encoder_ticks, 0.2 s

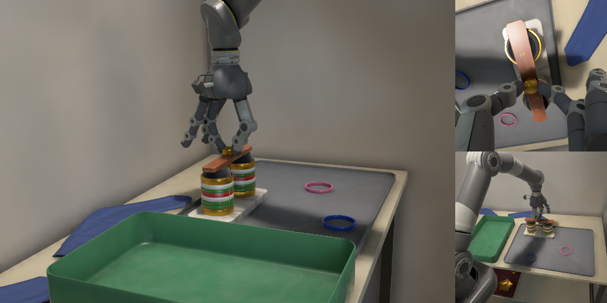R joints -6 46 -9 82 -9 62 -19, 701 -2 157, 0 0 -100, 100 -5 0, 21, tips 0 -24 175, 30 102 174, 0 21 177, -30 96 175. Torso joints 774. Camera -20 888 433, 61 -75 -25, -78 -63 -2
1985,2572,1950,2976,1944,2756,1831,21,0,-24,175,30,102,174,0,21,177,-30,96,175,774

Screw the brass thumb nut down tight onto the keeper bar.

1941,2579,1883,2977,2004,2761,2074,6,0,-9,170,30,109,170,0,-1,169,-30,95,176,774
